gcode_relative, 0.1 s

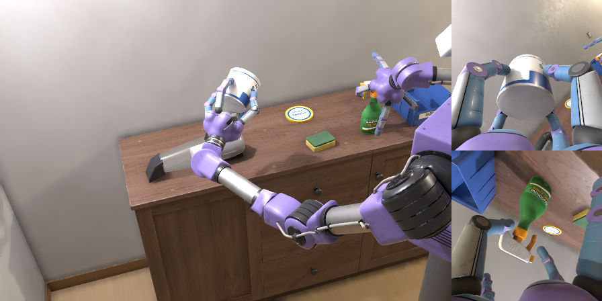R 559 -521 985, 61 -38 -70, 66 74 17, 76, tips 0 -48 179, 146 0 158, 0 48 179, -146 0 157. L 793 -36 1140, 31 -88 35, -95 -28 14, 98, tips 0 59 178, 59 0 178, 0 -58 178, -57 0 178. Camera -232 1004 2031, 58 -55 -61, -73 -68 -8

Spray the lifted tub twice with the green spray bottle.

T1 G91 G1 X4.4 Y-2.6 Z-5.0 A0.0 B0.0 C0.0 S76.6
T2 G91 G1 X0.0 Y0.0 Z0.0 A0.0 B0.0 C0.0 S82.7
